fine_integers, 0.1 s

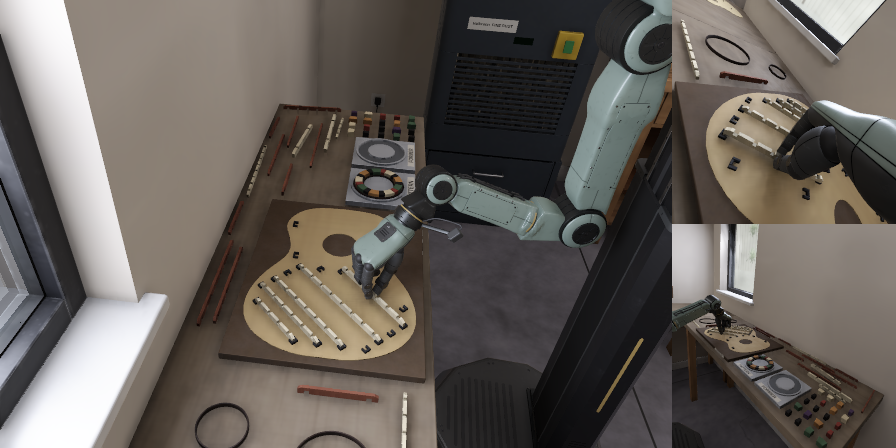R 474 183 44, 7 5 -100, 76 65 9, 0, tips 20 46 149, 22 66 151, 8 54 76, -13 51 68. Base. Camera 450 1018 865, 10 -78 -61, -98 -17 5
47361,18284,4437,13000,28158,1207,0,1990,4627,14906,2182,6626,15051,841,5370,7595,-1334,5147,6750,0,0,0

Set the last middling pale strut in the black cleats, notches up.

47371,18320,4010,13098,28121,1184,0,2159,5491,14664,2329,5873,14727,839,5370,7582,-1331,5107,6770,-10,0,0
